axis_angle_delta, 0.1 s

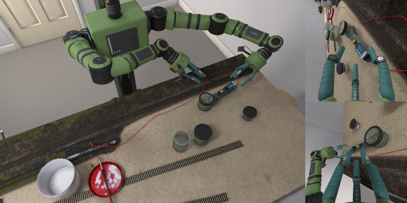R 435 260 134, 61 61 -50, 44 -79 -43, 28. L 483 445 77, 15 -84 -52, -89 11 -44, 66. Camera 941 -166 875, -53 19 -83, 39 92 -4

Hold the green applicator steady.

right position: 0.0 0.0 0.0
left position: 0.2 -0.8 -2.7; rotation: 0.52 0.85 -0.06 1.0
